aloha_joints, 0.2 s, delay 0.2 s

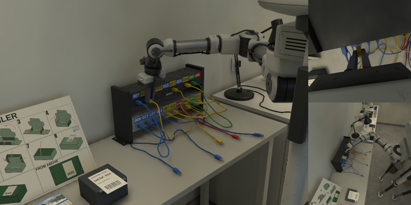R joints 45 95 -90 99 -95 82 -127, 806 43 955, 21 0 -98, 3 -100 0, 13. Torso joints 665. Camera -183 848 1457, 71 -60 -38, -65 -76 -3
[0.782, 1.660, -1.575, 1.724, -1.650, 1.428, -2.214, 0.12, 0.665]

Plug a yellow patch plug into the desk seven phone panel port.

[0.767, 1.659, -1.577, 1.692, -1.650, 1.426, -2.231, 0.00, 0.665]
